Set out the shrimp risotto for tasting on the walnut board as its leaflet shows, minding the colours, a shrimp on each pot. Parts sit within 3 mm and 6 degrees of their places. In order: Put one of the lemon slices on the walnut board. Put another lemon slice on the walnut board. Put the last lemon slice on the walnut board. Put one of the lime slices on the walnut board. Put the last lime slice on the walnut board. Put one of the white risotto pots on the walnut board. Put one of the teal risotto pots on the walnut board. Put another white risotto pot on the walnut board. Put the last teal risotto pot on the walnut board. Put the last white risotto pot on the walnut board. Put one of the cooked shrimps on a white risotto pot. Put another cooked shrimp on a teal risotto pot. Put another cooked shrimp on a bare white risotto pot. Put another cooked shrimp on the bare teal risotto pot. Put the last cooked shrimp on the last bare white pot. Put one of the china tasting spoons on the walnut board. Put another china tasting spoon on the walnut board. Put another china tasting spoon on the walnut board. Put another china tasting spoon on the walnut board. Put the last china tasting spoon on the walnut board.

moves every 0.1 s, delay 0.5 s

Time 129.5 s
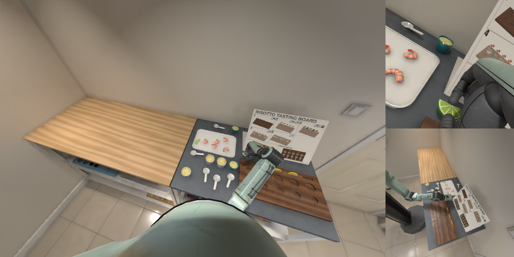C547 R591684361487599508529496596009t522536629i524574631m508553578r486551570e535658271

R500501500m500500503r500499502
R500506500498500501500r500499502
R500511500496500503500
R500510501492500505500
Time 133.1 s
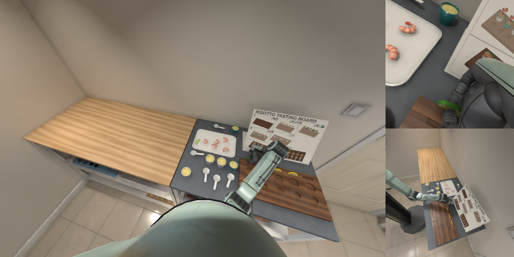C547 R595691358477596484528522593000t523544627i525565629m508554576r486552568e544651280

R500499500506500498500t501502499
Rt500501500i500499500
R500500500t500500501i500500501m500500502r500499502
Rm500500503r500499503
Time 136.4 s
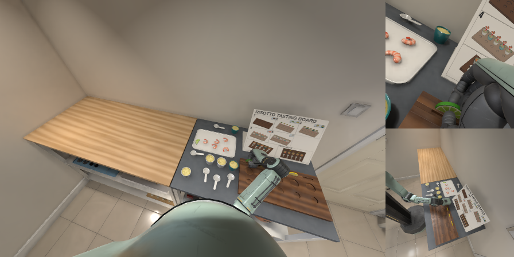C547 R594690354485598511529494596002t522541628i524572631m508552587r486549577e534660266

Rt500505500i501495500
hold
Rt500504500i501495500
Rt500499500i499500500
Rt500501499i500498499m500500499r500500499
Rt500503497i500496497m500500497r500500497
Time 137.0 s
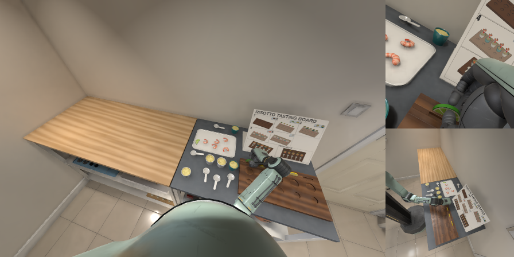C547 R594688354485598511529494596001t522542629i524572630m508552589r486548579e534659266

Rt501505497i501495497m500500496r500500496
R500499500m500500496
R500494500t501505498m500500496r500500497
R500489499500501500500m500500496r500500497
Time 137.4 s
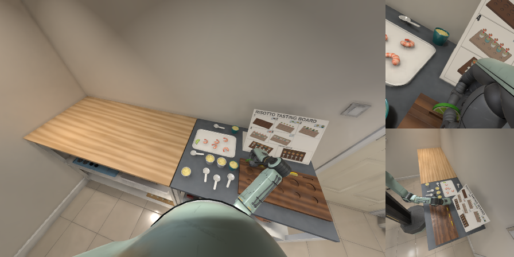C547 R595688354485598511529494596000t522545629i525567631m508552589r486548580e534659266

R498490495501506500500m500500496r500500497
R496494492502510499500m500500496r500501497
R496501492502509499500m500500496r500501497
R497506494502506500500
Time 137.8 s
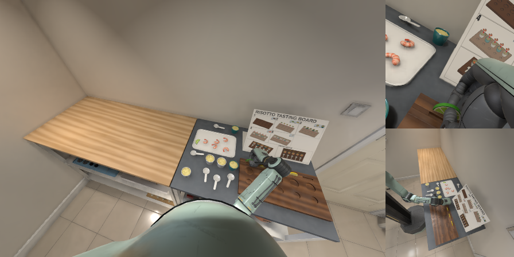C547 R594688354485598511529494596000t522546628i525566630m508552585r486548576e534659266

R499506497501503500500m500501497r500501497
hold
hold
Rm500501499r500502499
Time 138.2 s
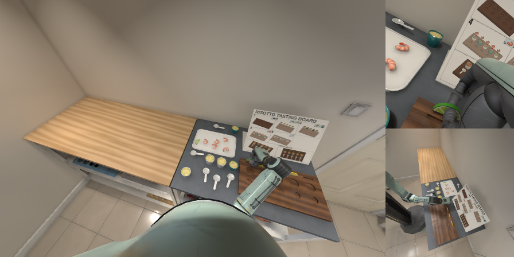C547 R594684352487598514537492593000t523546628i525566630m508552580r486549572e531661264

R499500500
R499503500499501499500
R500507500498501497500
R500506500
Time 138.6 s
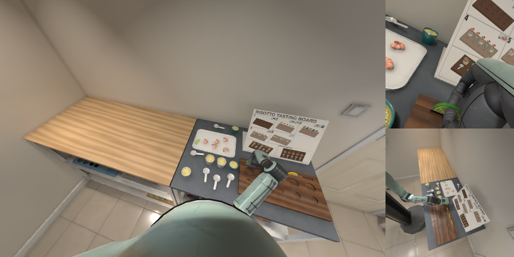C547 R593686351488598516542490590000t523546628i525566630m508553576r486550569e528662262

R500504500
R500503500
R500503500
R500503500
R500503500
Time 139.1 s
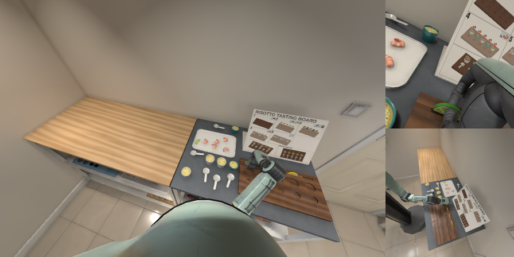C547 R593688351490598515543491590000t523546628i525566630m508554575r486552568e527662262

hold
hold
hold
Rt500502499i500498499
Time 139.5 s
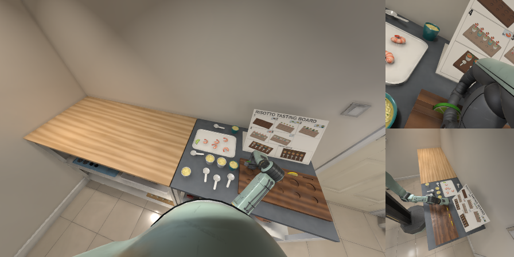C547 R593689351491599514542491590000t523546628i525566630m508554575r486552568e527663261

Rt501500500i500499500
Rt500499500i500501500
Rt500499500
Rt500499500i500501500
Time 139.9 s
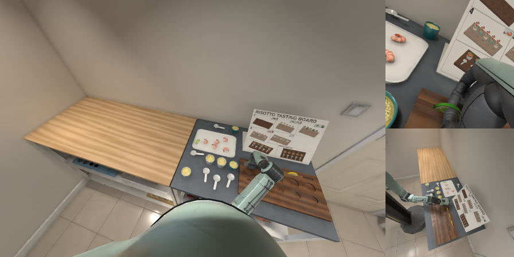C547 R593690351491599515542491590000t523546628i525566630m508554575r486552568e527663261

Rt500499500i500502500
Rt500496500i499504500
hold
Rm500499505r500498504
Ri500502500m500498509r500499506
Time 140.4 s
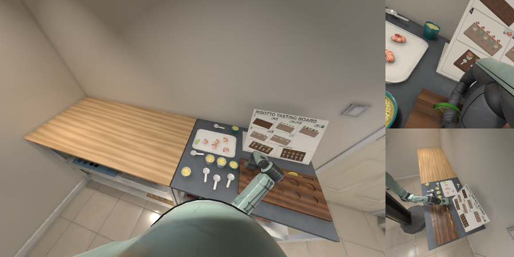C547 R593690351491599515543491590000t523545628i525568630m508554575r486552568e527663261

Rm500499510r500499506
Rm500500508r500499506
Rm500500505r500498505
Rt500499501i500500501m500500503r500498505
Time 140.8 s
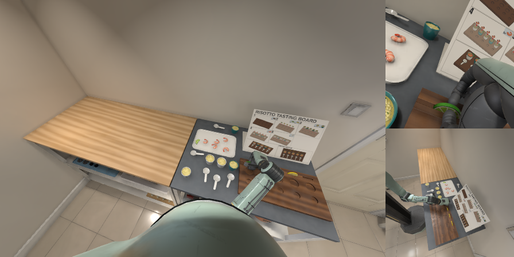C547 R593690351491599515543491590002t523541628i524571630m508554575r486552568e527663261

hold
R498493501500499500500t500496500i499504500m500500501
R496480502500498500500t500493501i499507500
R486476508499493501500t500492501i499507500
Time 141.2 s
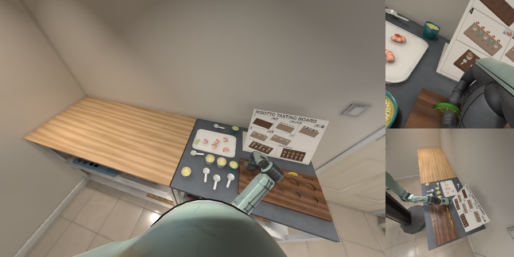C547 R593690351491599515543491590003t522540628i524573630m508553586r486550575e527663261

R469485519497484502500t500495500
R457494526496478502500
R454499528496477501500
R454502527496477501500
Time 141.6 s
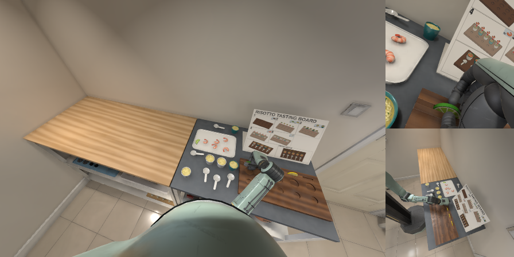C547 R593689351491598515542491590005t522539629i524574631m508552589r487548579e527663261

R454502527496477501500
R454502527496477501500
R454502528496477501500
R453503528496477500500
